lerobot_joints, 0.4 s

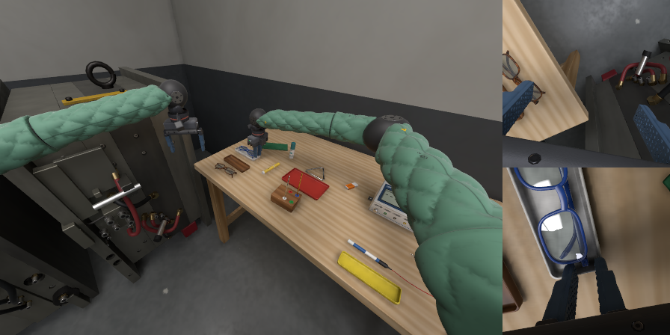R joints 89 28 -98 77 -89 82 10, 929 -115 829, -1 0 -100, 62 -78 0, 20. L joints 90 46 -81 106 92 -98 60, 760 196 987, 0 0 -100, 0 100 0, 110. Torso joints 576. Camera 152 -7 1348, 78 -7 -62, -9 -100 0
{"right_j1.pos": 89.4, "right_j2.pos": 27.9, "right_j3.pos": -97.8, "right_j4.pos": 76.9, "right_j5.pos": -89.0, "right_j6.pos": 81.9, "right_j7.pos": 10.3, "right_grip.pos": 18, "left_j1.pos": 90.0, "left_j2.pos": 46.1, "left_j3.pos": -81.4, "left_j4.pos": 106.4, "left_j5.pos": 91.9, "left_j6.pos": -98.0, "left_j7.pos": 60.5, "left_grip.pos": 100, "t1.pos": 576.4}

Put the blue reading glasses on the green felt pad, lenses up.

{"right_j1.pos": 89.5, "right_j2.pos": 27.8, "right_j3.pos": -97.8, "right_j4.pos": 76.7, "right_j5.pos": -88.9, "right_j6.pos": 82.0, "right_j7.pos": 10.1, "right_grip.pos": 0, "left_j1.pos": 90.0, "left_j2.pos": 46.1, "left_j3.pos": -81.4, "left_j4.pos": 106.4, "left_j5.pos": 91.9, "left_j6.pos": -98.0, "left_j7.pos": 60.5, "left_grip.pos": 100, "t1.pos": 576.4}
